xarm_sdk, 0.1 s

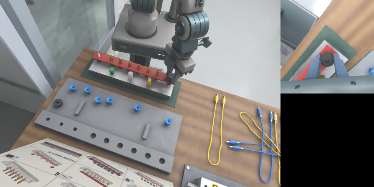R 387 170 70, -1 0 -100, 79 61 0, 27. Camera 812 80 588, -53 -2 -85, -18 98 9
arm.set_servo_cartesian([386.7, 170.0, 70.2, -179.9, -0.3, 127.4])
arm.set_gripper_position(209)

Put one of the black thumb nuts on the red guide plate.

arm.set_servo_cartesian([388.0, 170.8, 69.2, -179.9, -0.3, 99.8])
arm.set_gripper_position(114)
